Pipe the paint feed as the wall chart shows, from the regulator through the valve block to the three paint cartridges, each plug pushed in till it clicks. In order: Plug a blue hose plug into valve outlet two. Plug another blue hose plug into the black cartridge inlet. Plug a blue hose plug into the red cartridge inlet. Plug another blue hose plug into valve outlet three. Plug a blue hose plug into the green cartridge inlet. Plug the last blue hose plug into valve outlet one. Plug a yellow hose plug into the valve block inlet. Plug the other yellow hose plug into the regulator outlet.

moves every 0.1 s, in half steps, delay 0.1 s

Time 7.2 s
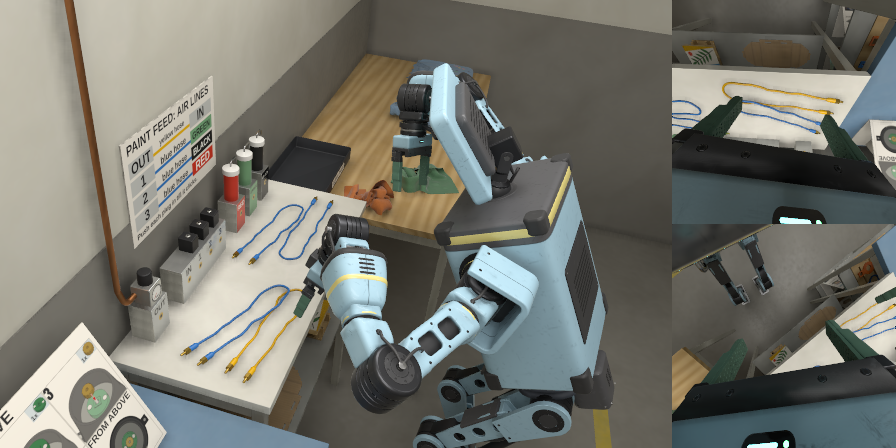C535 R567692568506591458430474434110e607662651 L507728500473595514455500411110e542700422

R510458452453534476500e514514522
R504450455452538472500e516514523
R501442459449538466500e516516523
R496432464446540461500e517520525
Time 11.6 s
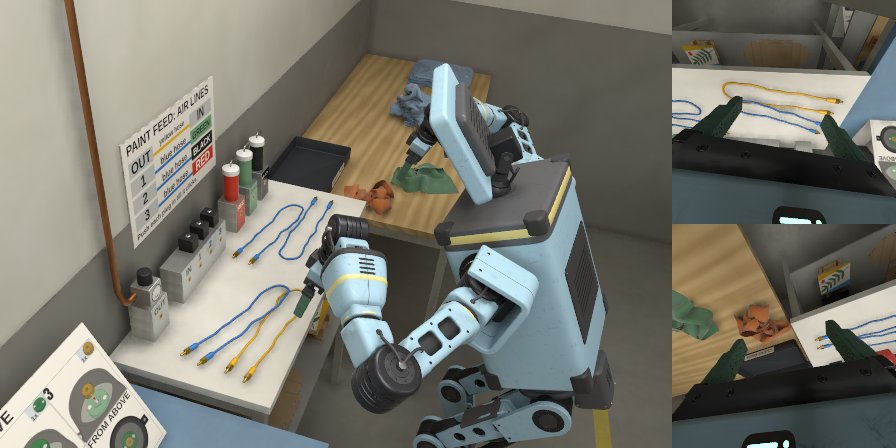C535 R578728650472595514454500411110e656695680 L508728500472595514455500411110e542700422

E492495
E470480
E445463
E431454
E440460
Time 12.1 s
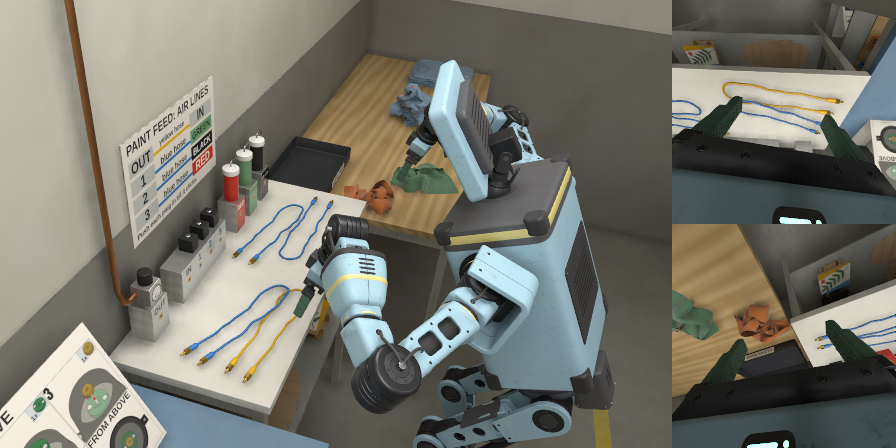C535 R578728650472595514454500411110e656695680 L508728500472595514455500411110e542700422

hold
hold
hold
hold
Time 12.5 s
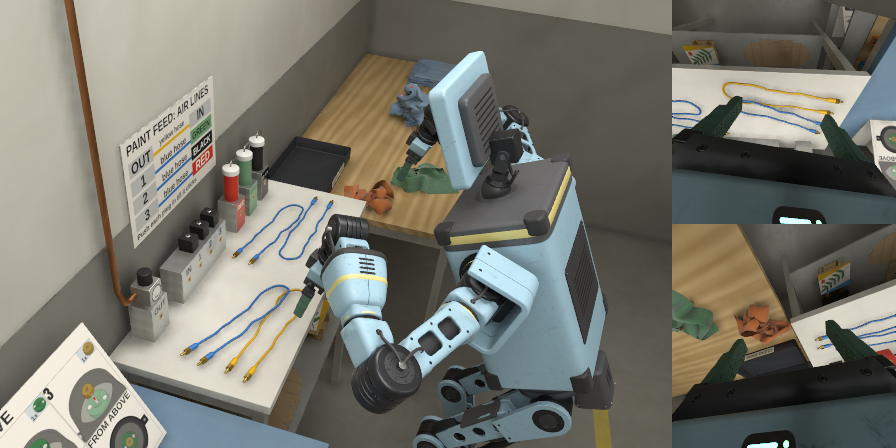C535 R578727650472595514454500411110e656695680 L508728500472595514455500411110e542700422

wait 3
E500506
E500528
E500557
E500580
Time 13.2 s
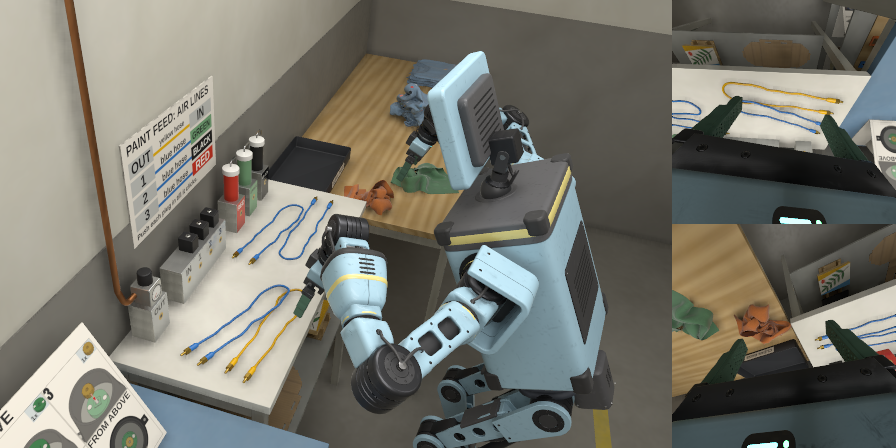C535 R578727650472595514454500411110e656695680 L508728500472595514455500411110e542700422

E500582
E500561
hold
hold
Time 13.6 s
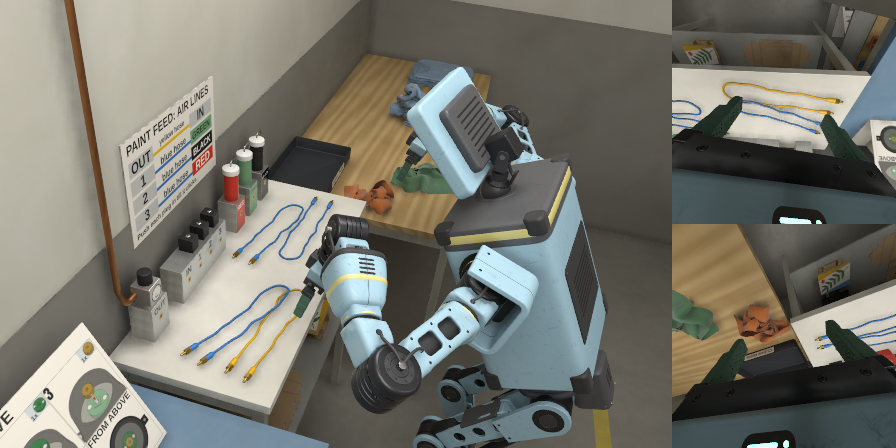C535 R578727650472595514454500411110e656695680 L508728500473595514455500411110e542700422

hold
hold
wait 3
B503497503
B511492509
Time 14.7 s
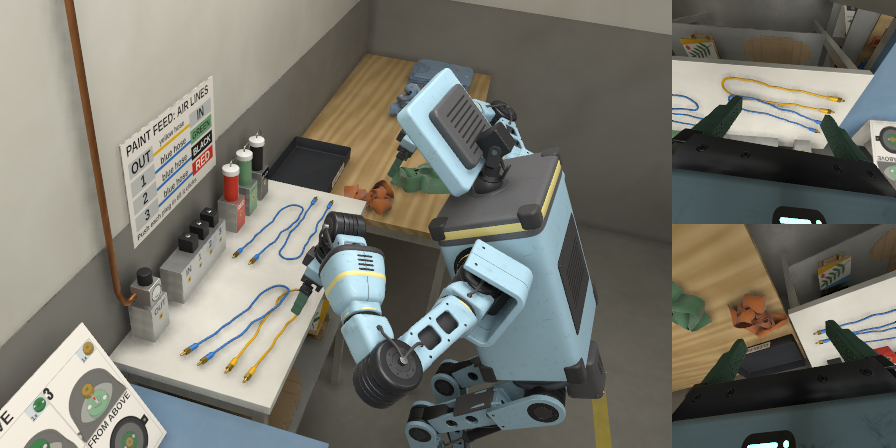C535 R565727658472595513459500409110e639695695 L504728504472595513459500409110e542700429

B544469533
B543470532
B540472529
B533477525
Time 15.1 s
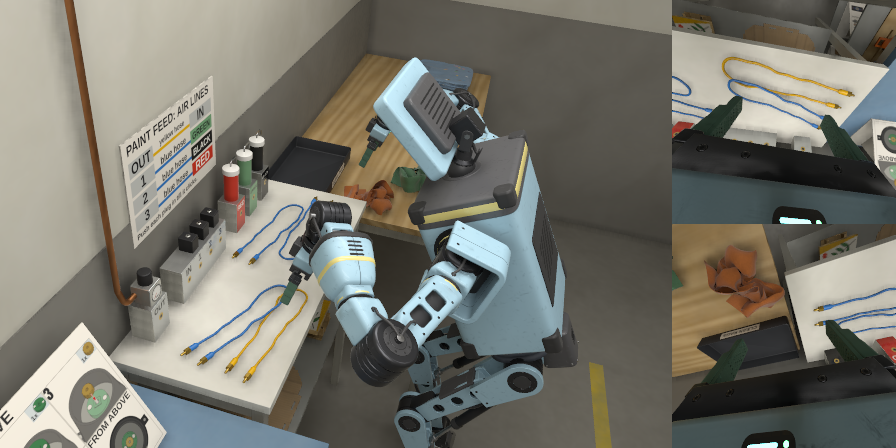C535 R545728669471595510467500406110e619695710 L497728510471595510467500405110e542700438

B524483518
B514490511
hold
hold
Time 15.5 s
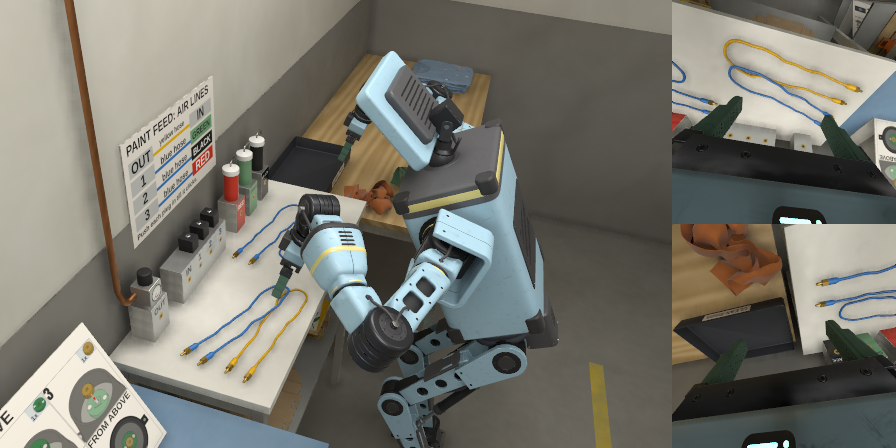C535 R530728676470595509473500404110e602695721 L492728515470595508473500404110e541700445

hold
hold
L499500502
hold
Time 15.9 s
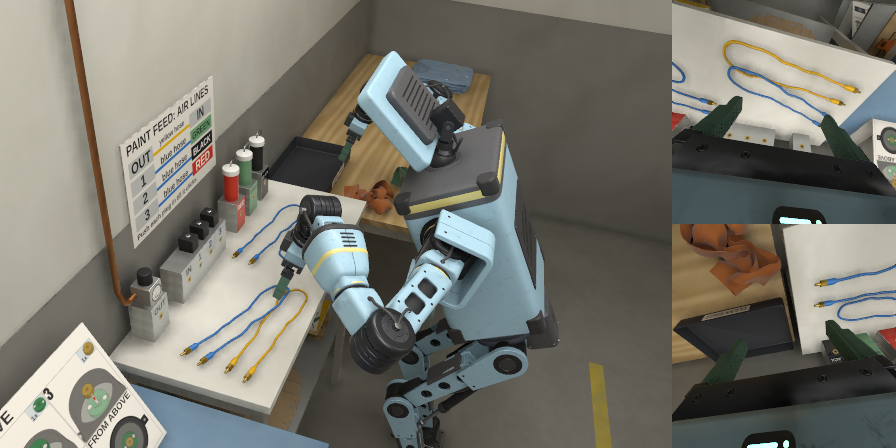C535 R531727675470595509473500404110e602695720 L492728514470595508473500404110e541700444

hold
R510502497500506500460 L496502522500508500460
R518504497500512500460 L489506549500516500460
R525508499500516500460 L485508571500522500460
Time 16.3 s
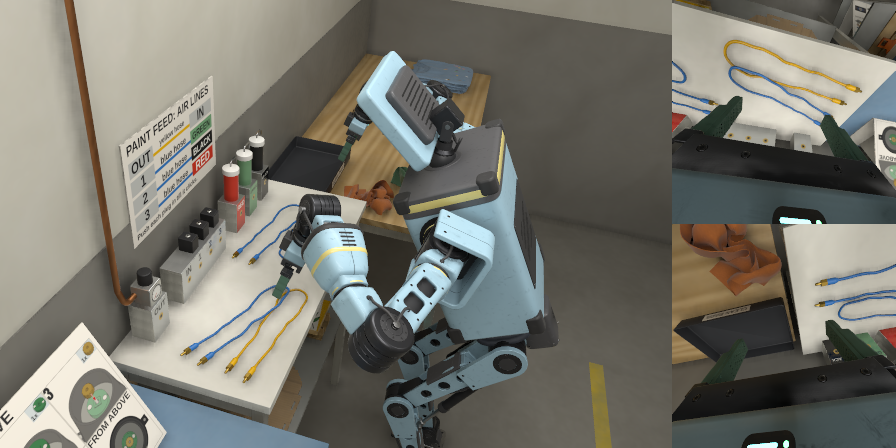C535 R532728675470595509471500404104e602696720 L492728516470595509471500404109e540700445

R530510497500520500460 L484510586500526500460
R534510494500522500460 L483510599500532500460
R531510493500524500473 L487510604500534500468e432484566
R529510492500526500500 L488510610500536500500
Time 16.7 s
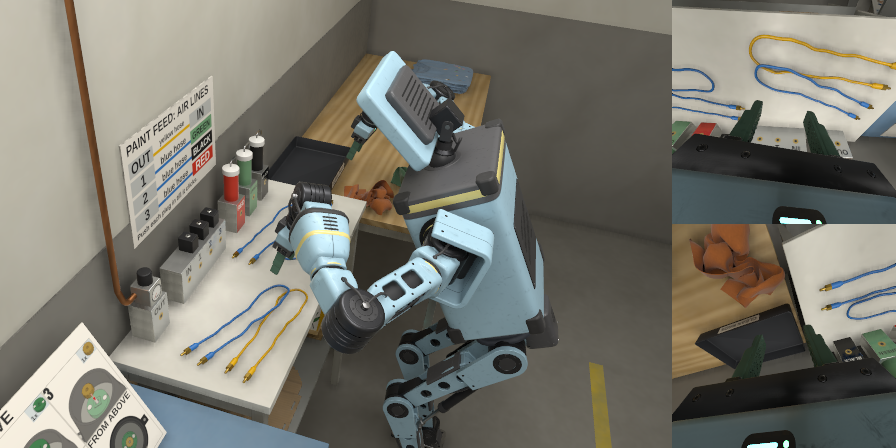C535 R539730674472595514456500410040e605696721 L488730537473595515450500413044e522697459

R527510492500526500500 L490510609500534500500
R523512493498526501500 L495512612502536499500
R521512494498526501500 L499510609502536499500e449498582
R519512492499526498500 L503510610500536500500e453494587
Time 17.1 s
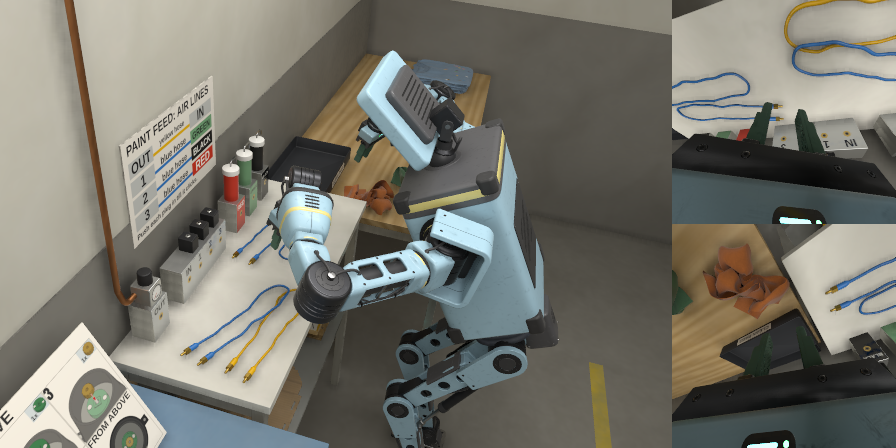C535 R544732673475595519439500421034e605696721 L486732561479595522429500430034e509696477

R515510494499526498500 L507512608500534500500e461494587
R511510495500526500500 L509512610502536499500
R508510493500526500500 L511510609502536501500
R507512494500526500500 L515512608502536501500
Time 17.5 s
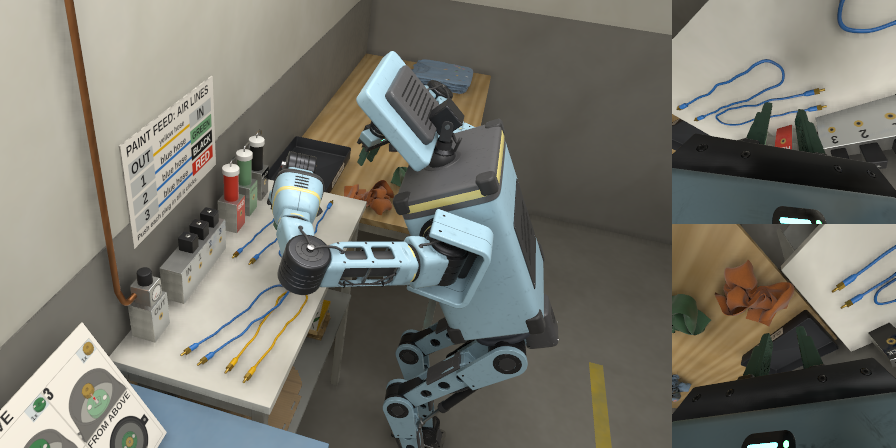C535 R547734672479595523426500433034e602695720 L487735582484595526414500448034e502695492

R503512497500526500500 L519512607500536500500
R499512498500526500500 L521512608500536500500e489506599
R496512499500528500500 L525510607500536500500e497500597
R494512500500528500500 L529512606502538499500e503502597
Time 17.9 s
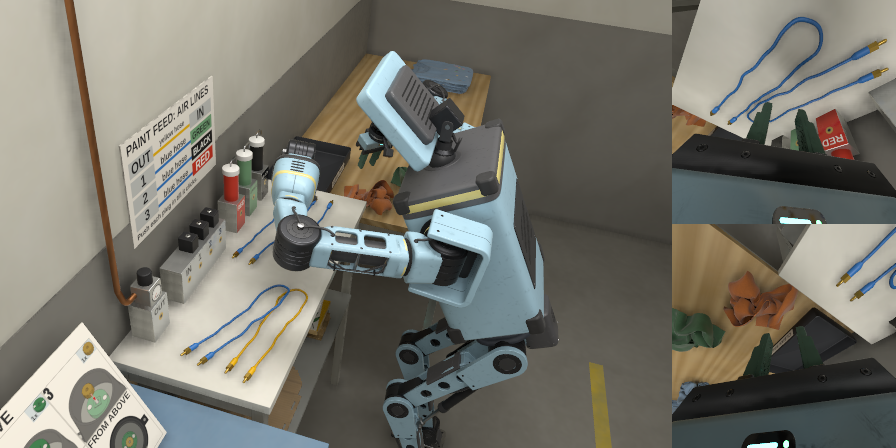C535 R548737671484595527414500449034e598695720 L490737605492595529404500473034e498697513

R490512503498528501500 L530512604502538499500
R487512504498528501500 L534512602500538500500
R485512506500528500500 L538512601500538500500
R484510509500526500500e484496494 L539512599502538499500
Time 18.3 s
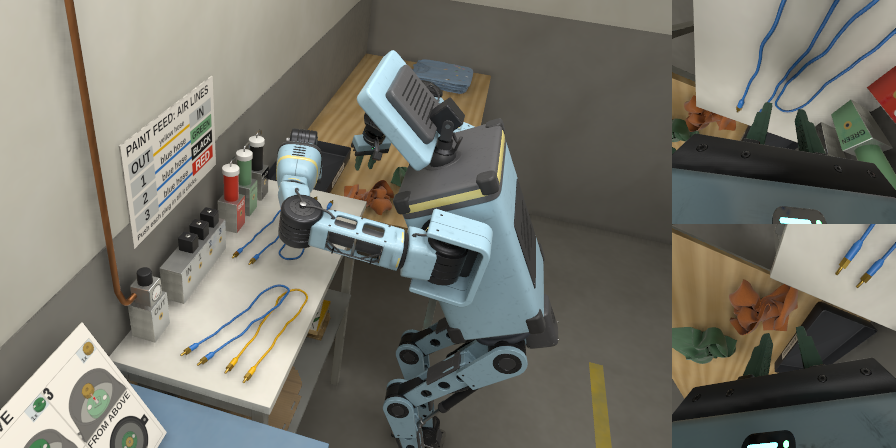C535 R546739671490595529405500468034e594695719 L497740628501595530400501501034e500699535

R482510509500524500500 L539514589502536499500
R486508508500520500500 L530522568501526502500
R491506505500512500500 L520532546501516502500
R494502502501506502500 L511532524502508499500
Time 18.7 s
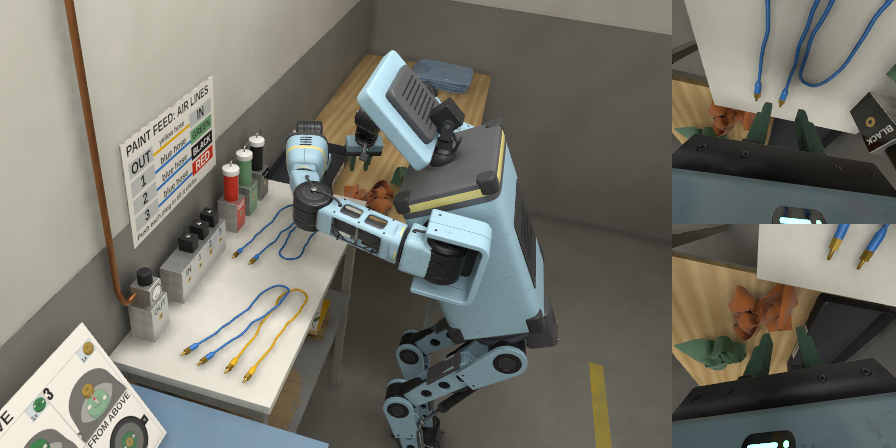C535 R542741673496595531401501486034e590695717 L505744647508595529404500526034e507702555

R496500501 L506526513
hold
L501504502
hold
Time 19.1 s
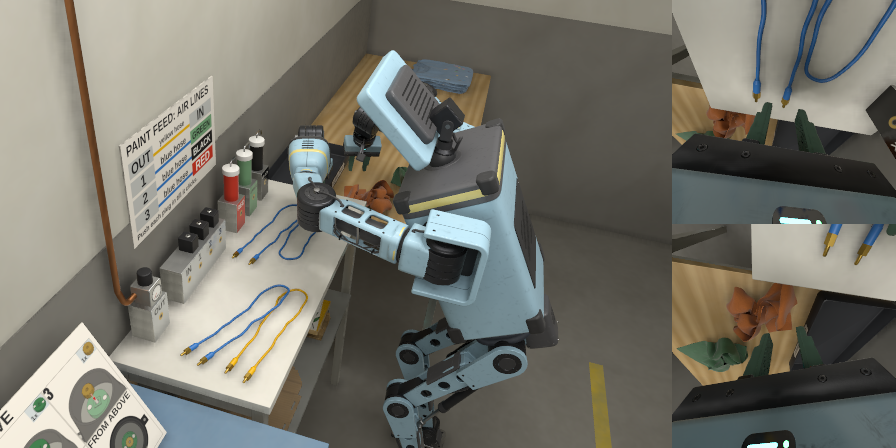C535 R542742673496595531401500489034e590696717 L506749651510595530405500530034e509705559

hold
L500518506
L500538513e505512511
L501550516
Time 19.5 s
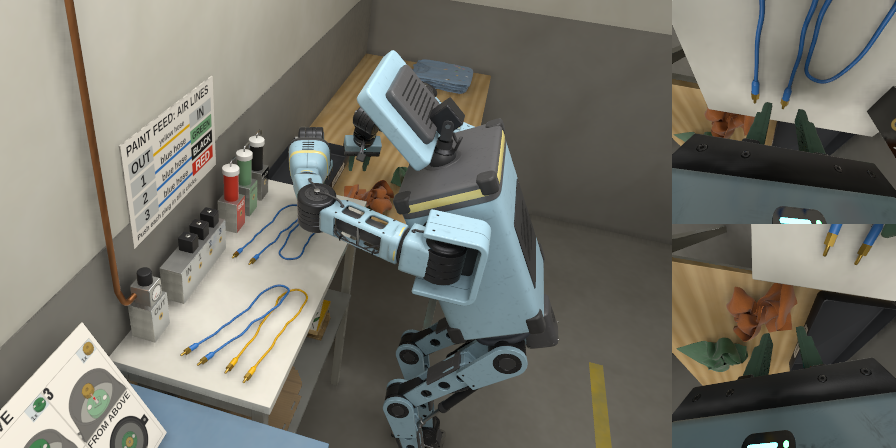C535 R542742673496595531401500489034e590696717 L506753652510595530405500530034e509706560

L500546515
L501540510
L500534506
L499524504
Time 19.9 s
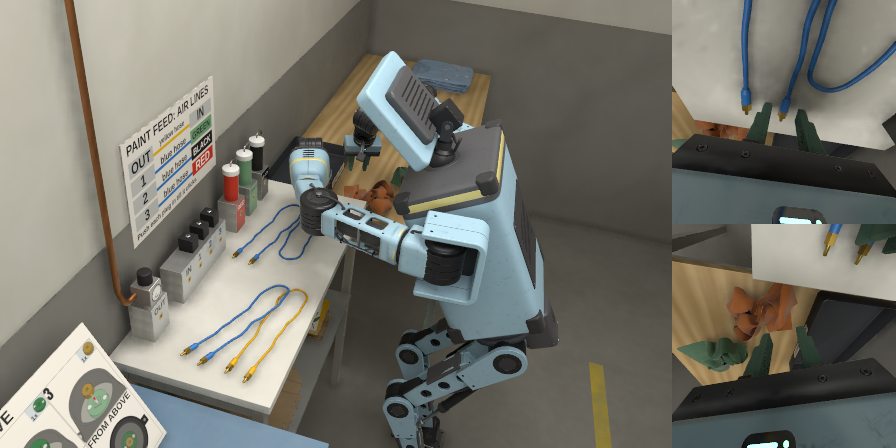C535 R542742673496595531401500489034e590696717 L506762655510595529405500530034e510710562

L501514502
L500506500
hold
hold
L499500498500502500466
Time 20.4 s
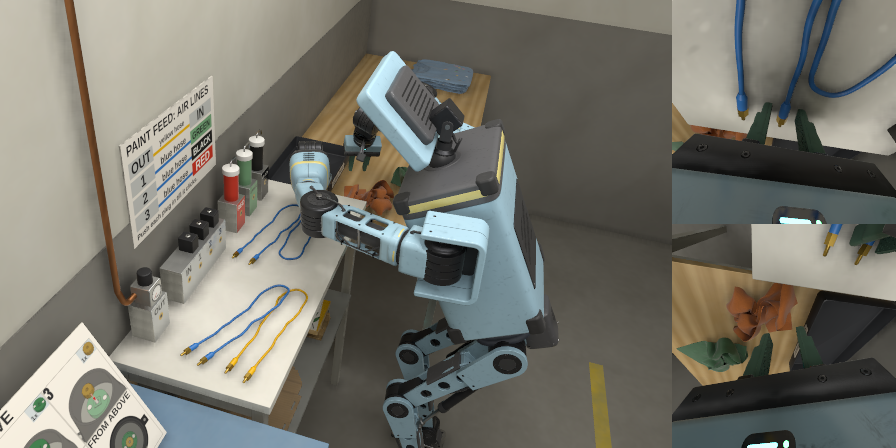C535 R542742673496595531401500489034e590696717 L506764655509595530405500530034e511712562

hold
hold
hold
hold
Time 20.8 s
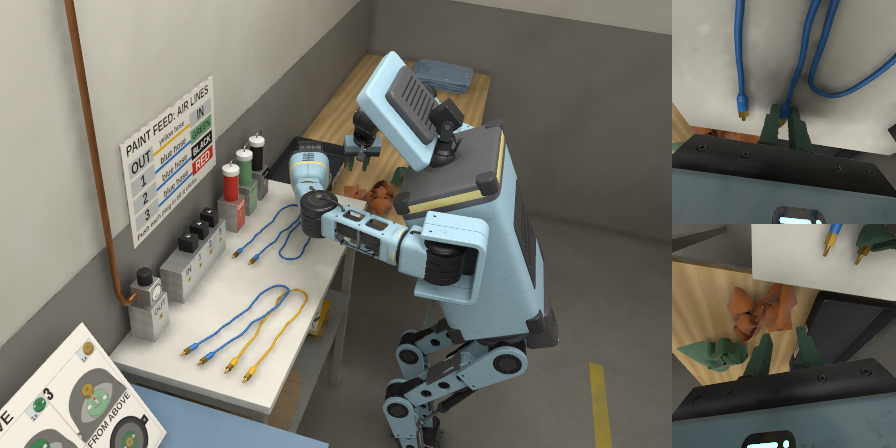C535 R542742673496595531401500489034e590696717 L506764655510595530405500531014e511712562

R498500499 L500496500
R490502486500504500500e483484492 L500486500500498500500
R477504471500506500500e464472484 L495474497500496500500
R464506456500508500500e442470471 L483468486500490500500
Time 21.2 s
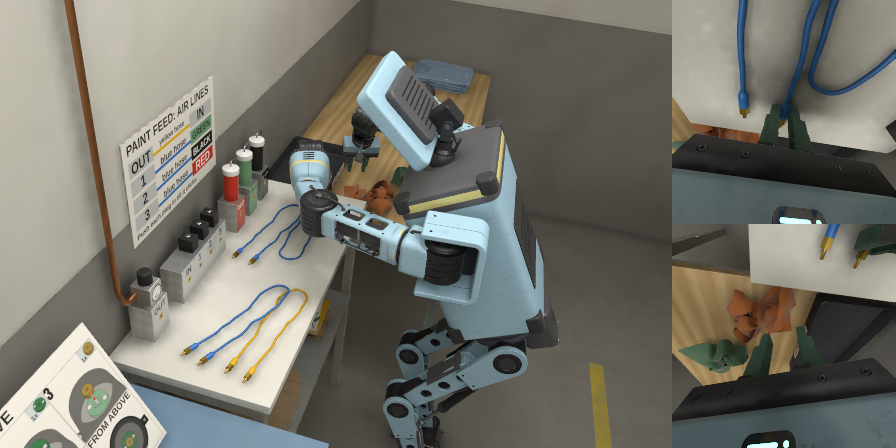C535 R539742671497595531400500491034e586693715 L506761655509595530404500529013e511711562

R458508448500512500500e430466460 L467466474499480498500
R451508441500514500500e426468455 L451470460501470496500
R448508438500514500500 L439480449500462494500
R448508436498514501500e428486448 L432482445500456494500
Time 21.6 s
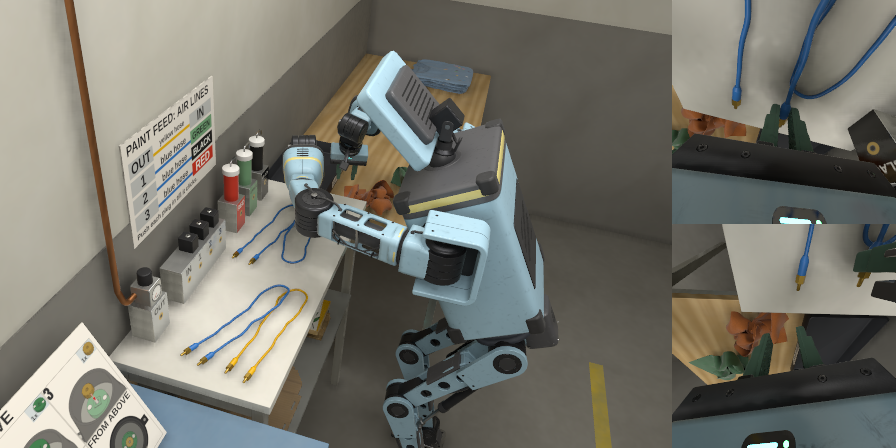C535 R531744660500595531400500500034e574688709 L498755648506595531401502513013e507708556

R451510439498512501500e437474443 L432482445498456494500
R459514452500510500500e450480452 L439484449499462496500
R469518465500508500500 L448486457499466498500
R484522482 L459490466499472498500
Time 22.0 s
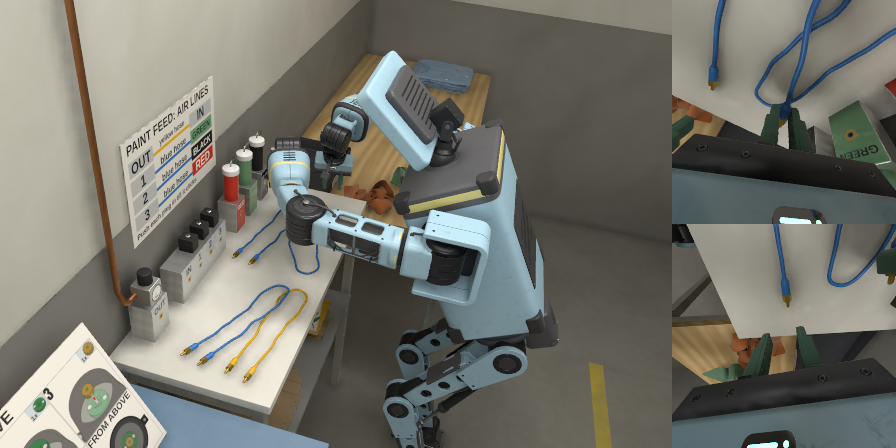C535 R520747647504595531400501509034e558684695 L483751635499595532402506479013e502705543

R493518496 L470492477499482498500
R498510501 L486496487499490498500
hold
hold
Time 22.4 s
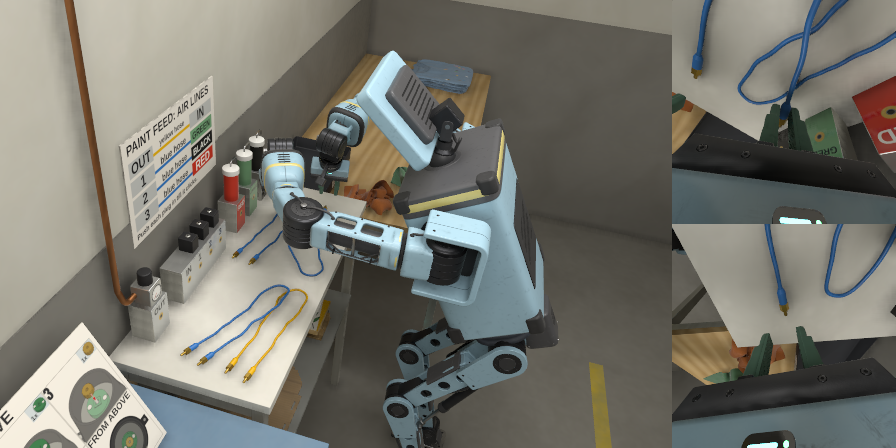C535 R519749647503595531400501509034e557686694 L479750632498595532405508470013e501705541

L500500500
hold
R499502498
R497510488
R491520478
R488532472
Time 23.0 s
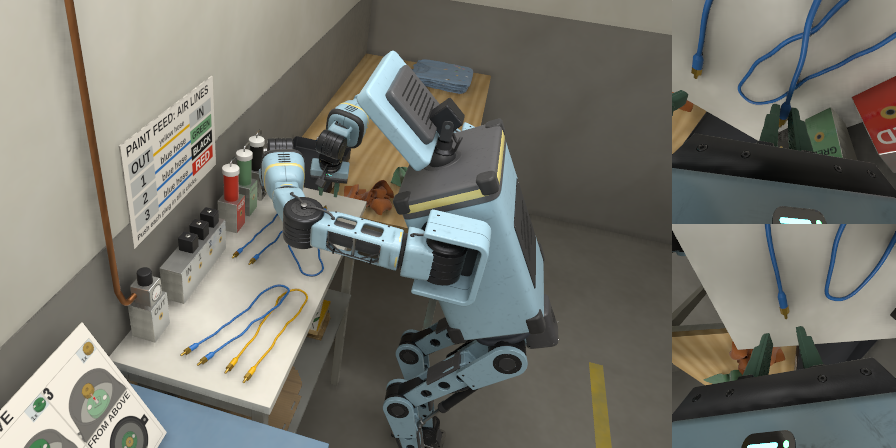C535 R519751645503595531400500509034e556686694 L479750632498595531405508470013e501705541

R490540472
R494542487
R498540501
R499536504
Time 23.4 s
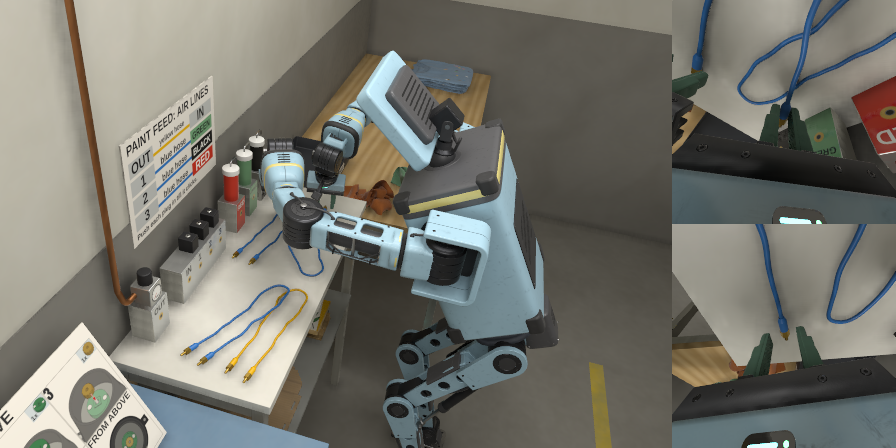C535 R517759641504595531400501509034e552690690 L479750632498595531405508470013e501705541

R501528504
R501518502
R500510500e498498499
R500506500
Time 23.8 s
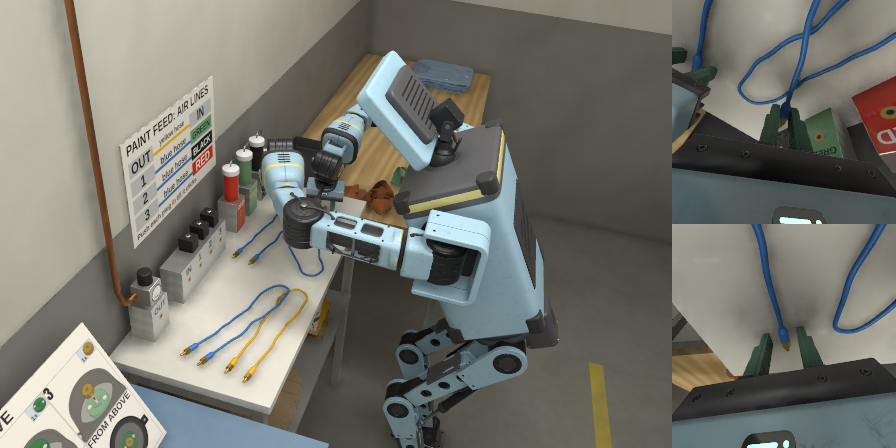C535 R517764642503595531400501509034e551694690 L479750632498595532405508470013e501705541

hold
hold
hold
R500504500501502502466
R500500500
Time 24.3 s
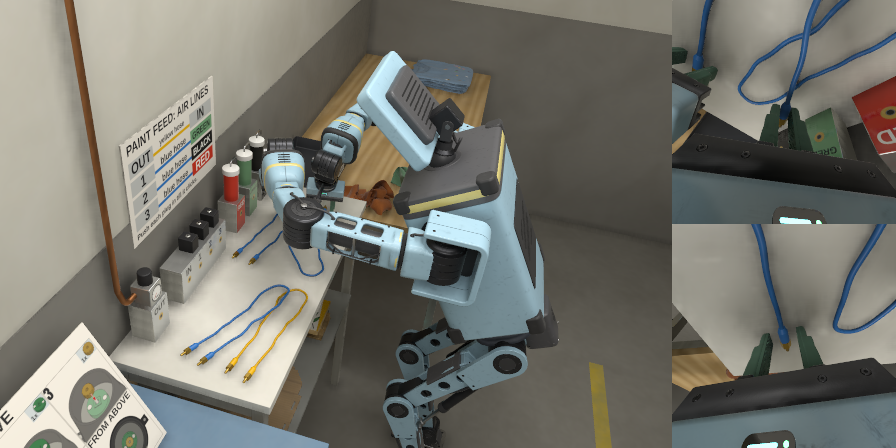C535 R517764642504595531400501510033e551693690 L479750632498595532405508470013e501705541

L498500501
hold
hold
R500496500
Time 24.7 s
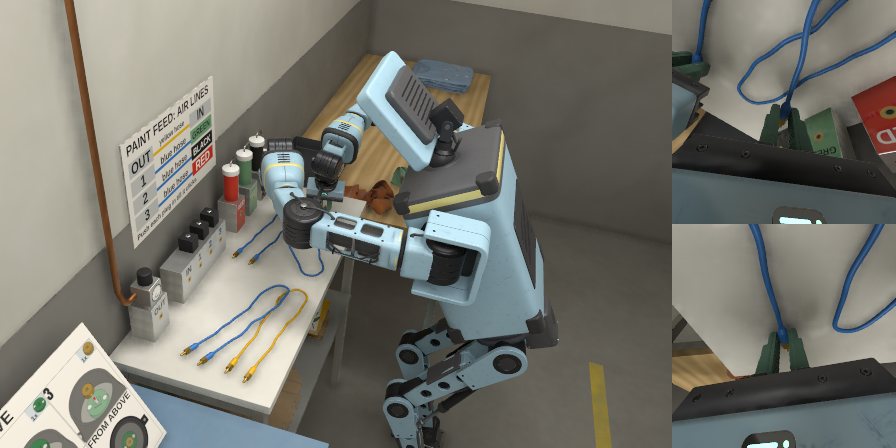C535 R517764642503595531401500510013e551693690 L479750632498595531405508470013e501705541

R502476499500498500500 L499498498
R504452499500494500500 L498494492500496500500e498488492
R508432498500484500500 L491480476500488500500
R513420496500472500500 L483464455501480502500
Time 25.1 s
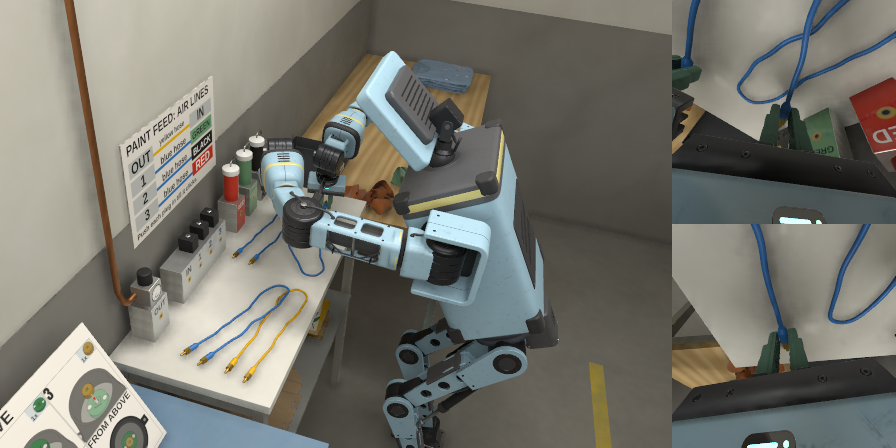C535 R518757642502595531400500507013e552690690 L478749631497595531406507468013e501704540

R516422497500460500500 L476452432501472502500
R515428500500452500500e529462514 L473446414500466500500
R507438504501448502500e533468520 L469452403498462501500
R498448509501444502500e534478523 L470458396498460501500
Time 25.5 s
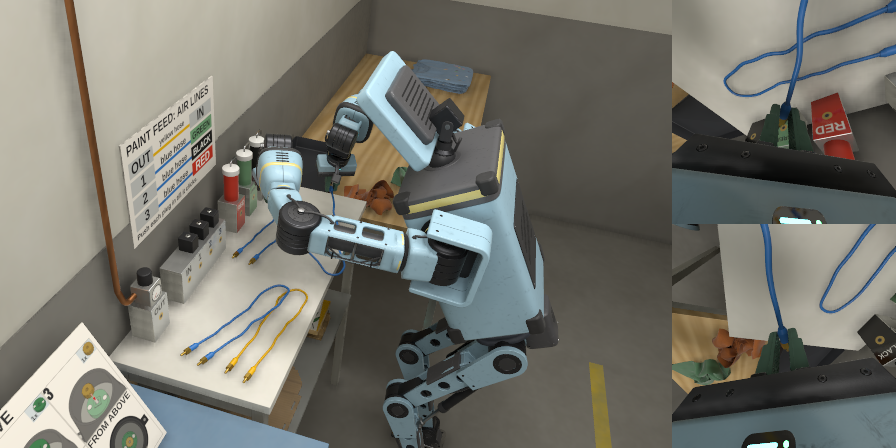C535 R520741641491595530403499475013e558682693 L473739615489595530415507448013e499699527

R484464515500444500500 L470474396498460501500
R470480519498444501500 L468488393500460500500e507486410
R453500524498442501500 L468506393500458500500
R440516528499442502500 L470518392498458501500
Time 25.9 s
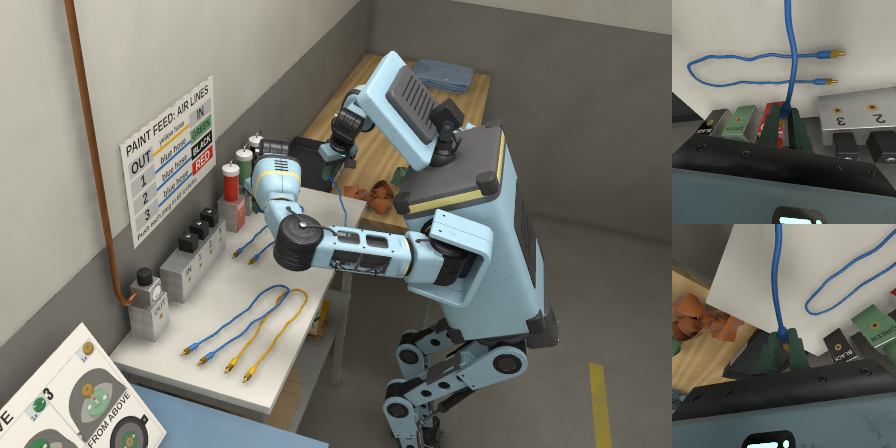C535 R516734645479595522422497438013e564680699 L467734592480595526435507425013e499695507

R427534530501442502500 L473536395498460499500
R417546529501446502500e500538513 L475544401498462501500
R410552528498450501500e490536503 L478552411498464501500
R411550524498456501500 L480550427500470500500
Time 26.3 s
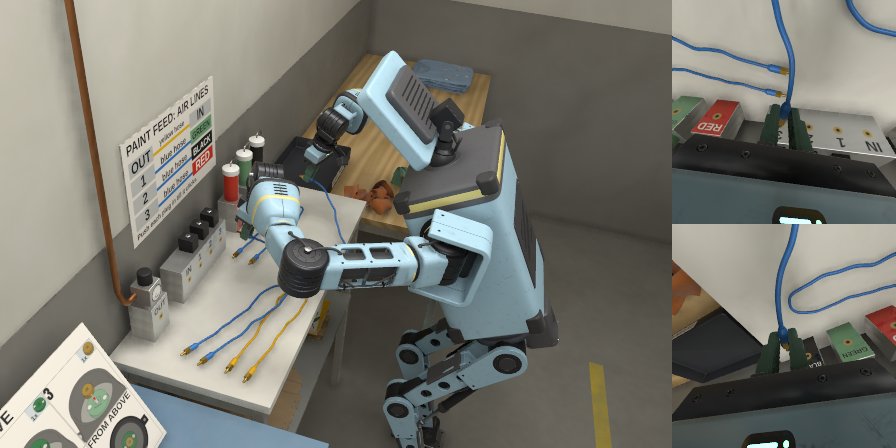C535 R497743652471595509458496410013e565690703 L461743567473595516463506407013e504699487

R423544521499468502500 L472542456500480500500
R436532517501482502500 L464530484498488501500e499506502
R454522514 L468520499
R471514507500498500500 L476510503
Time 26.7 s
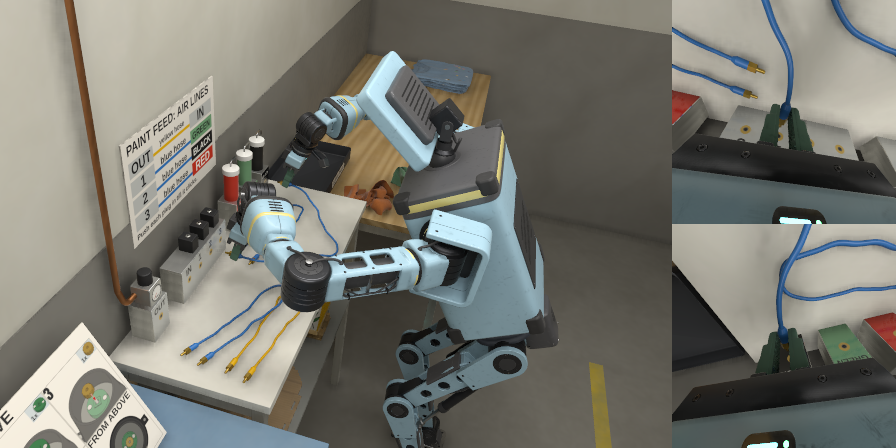C535 R484750655469595504473495404013e561695701 L455750561472595513473505404013e505702484

R486508502 L488506501
L496502501
hold
hold
hold
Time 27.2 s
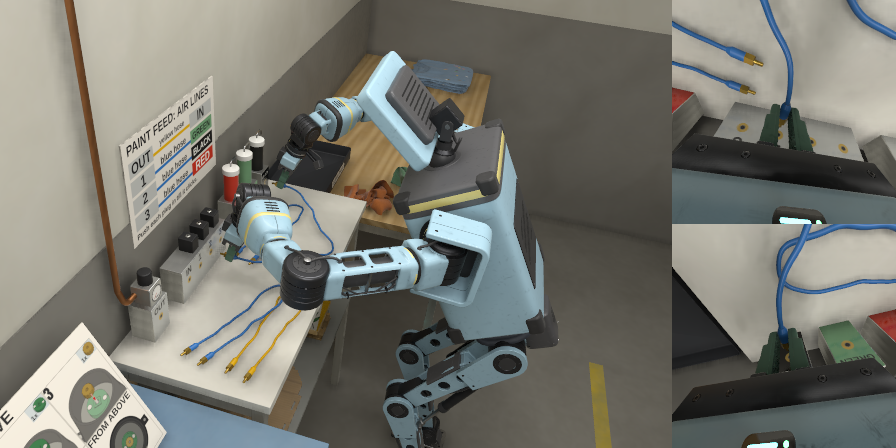C535 R481752656469595504473495404013e559696700 L453751561471595513473505404013e504702486

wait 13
R485502505 L480500504502500499500
R471502508 L463500509
R471502508 L463502509500498500500
R479502508 L475500507
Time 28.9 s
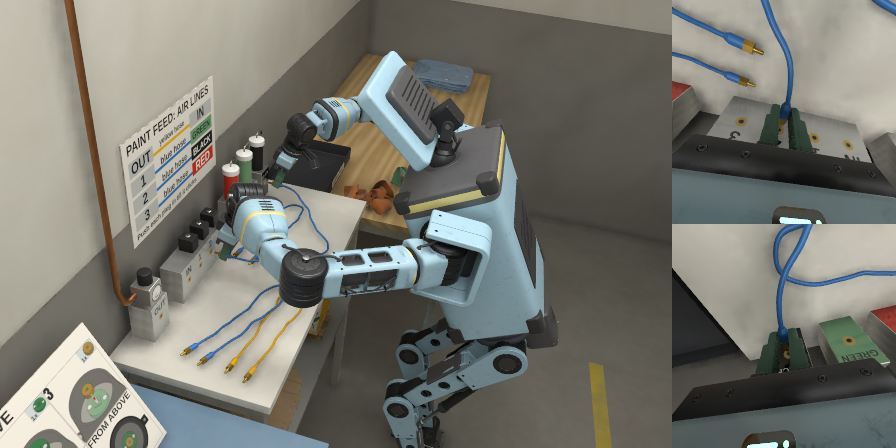C535 R477752657469595504473495404013e557697698 L447752562472595513474505404013e503703489

R485500506 L485498505
R485498505 L487498504
R483498507499502498500 L483498505500500500500
R479498508 L479496506499500498500
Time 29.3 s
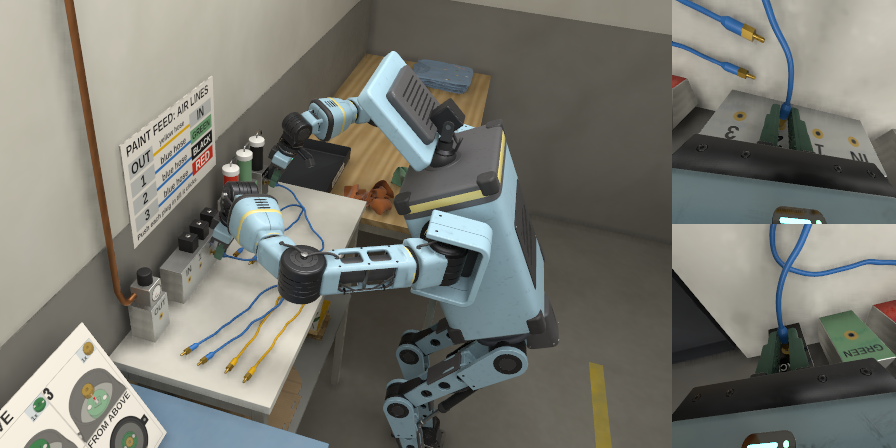C535 R475752657470595503473495404013e556697696 L445752563472595513474505404013e502703491

R478498509499500498500 L477496507499500498500
R476498509e488494487 L473498508
R476502509502502508500e497496497 L473500508505500509500
R476504509505502515500e509496508 L475502507506500515500
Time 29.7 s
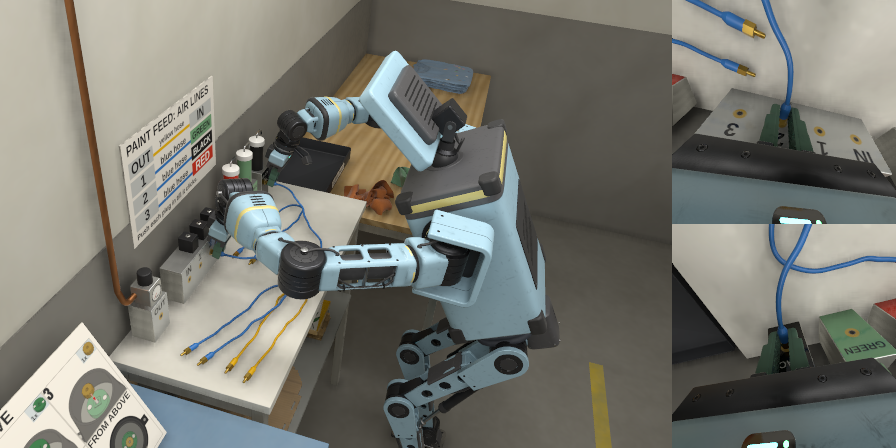C535 R474752658474597503473495404013e554697694 L444752563475596511474505404014e501703495

R479504508506500519500 L481502506505500517500
R483504507505500515500 L481502506505500517500
R483504505501500512500
L481502506504500507500
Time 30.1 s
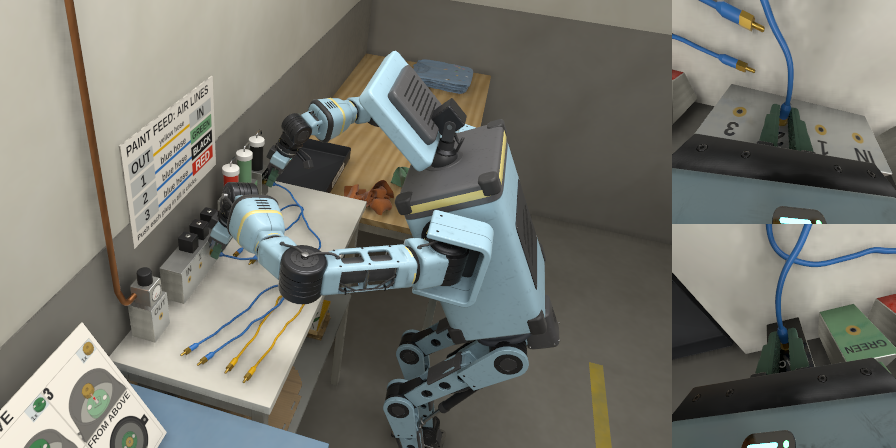C535 R473752658465594505473495404013e555697696 L443752564467594514473505404013e502704492

hold
hold
R494502502499500498500 L492500502499500498500
R504500499498500492500 L504498499498500494500e500490500
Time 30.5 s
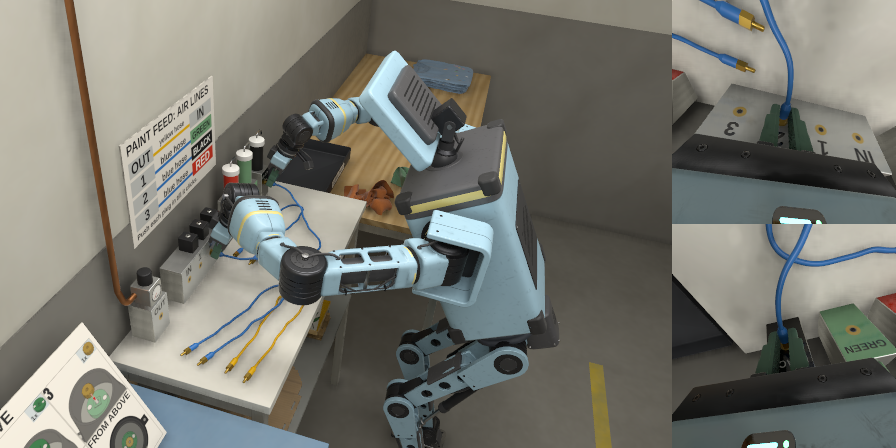C535 R473752658465593505473495404013e556697696 L443752564467593514473505404013e502704491

R506500498498500492500 L506498498498500494500e501492498
Le500498500
hold
hold
R504500499499500498521 L504498499500500500521
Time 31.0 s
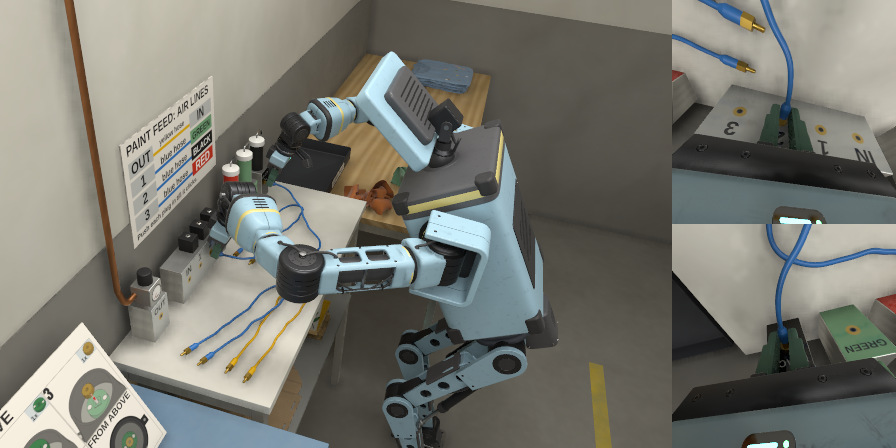C535 R473752658468595504473495404013e556697696 L443752564470594513473505404013e502703492

hold
hold
hold
R502498499 L502498499
